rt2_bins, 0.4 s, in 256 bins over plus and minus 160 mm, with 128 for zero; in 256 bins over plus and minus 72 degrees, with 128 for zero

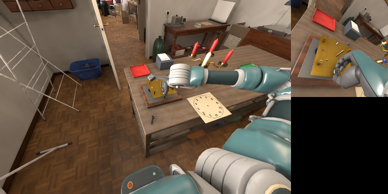R 455 -274 931, -1 0 -100, 92 -40 -1, 17, tips 17 30 124, 24 63 125, 6 61 125, -10 43 56, -22 42 51. Base. Head -20 50. Camera 125 -31 1353, 60 -22 -77, -34 -94 0

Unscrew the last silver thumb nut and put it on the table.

0 128 128 127 128 128 186 250 127 127 128 128 128 128 128 129 129 128 128 128 128 128 128 128 128 128 128 128
